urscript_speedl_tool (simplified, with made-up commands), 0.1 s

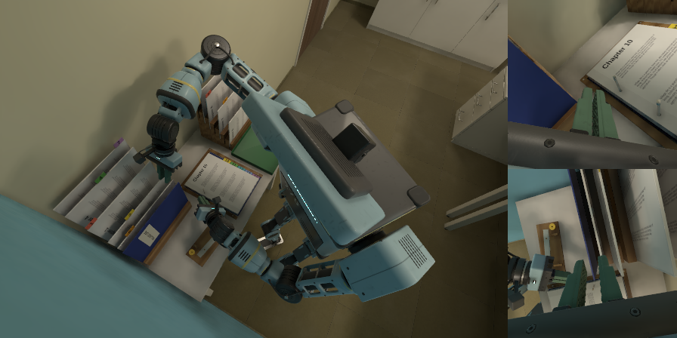R -266 797 394, -16 93 -32, -87 2 49, 17. L -164 1007 398, -49 45 75, 80 57 18, 4. Base. Camera 1126, 5 87 48, 100 -6 0

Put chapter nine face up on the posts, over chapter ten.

right: speedl(in_tool([-0.009, 0.013, 0.070, -0.08, -0.02, -0.02]), a=5)
right: rq_move(216)
left: speedl(in_tool([0.004, 0.003, -0.003, -0.02, 0.02, 0.02]), a=5)
left: rq_move(239)
set_base([0.000, 0.000, 0.00])
